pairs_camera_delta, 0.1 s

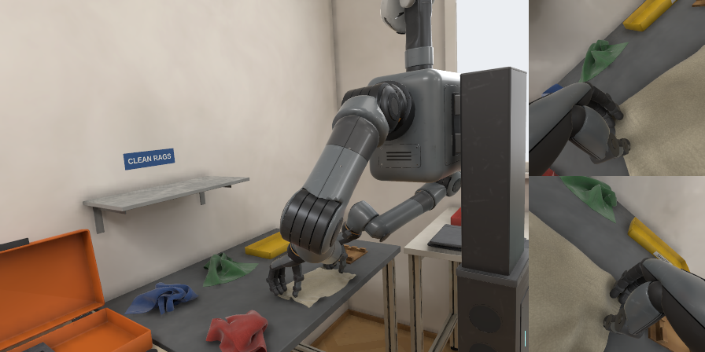R 239 310 1217, 8 99 14, -70 -5 71, 28, tips 16 24 124, 25 68 125, 6 69 124, -15 69 121. L 73 337 1061, 7 99 14, 71 5 -71, 30, tips 17 -24 123, 26 -73 125, 6 -69 125, -15 -69 121. Base. Camera 502, -8 -99 -13

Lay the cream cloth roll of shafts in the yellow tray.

R: position x=+1 y=+5 z=+1 rotation rx=+0.2 ry=+0.0 rz=-0.1 thumb thumb_x=+1 thumb_y=+1 thumb_z=+0 index index_x=+0 index_y=+1 index_z=+0 middle middle_x=+0 middle_y=+0 middle_z=+0 ring ring_x=+0 ring_y=+0 ring_z=+0 | L: position x=-1 y=+2 z=+0 rotation rx=-0.5 ry=-1.8 rz=-0.3 grip=-1 thumb thumb_x=+0 thumb_y=+0 thumb_z=+0 index index_x=+0 index_y=+3 index_z=-1 middle middle_x=+0 middle_y=+0 middle_z=+0 ring ring_x=+0 ring_y=+0 ring_z=+0 | base forward=+0 left=+0 turn_left=+0.0
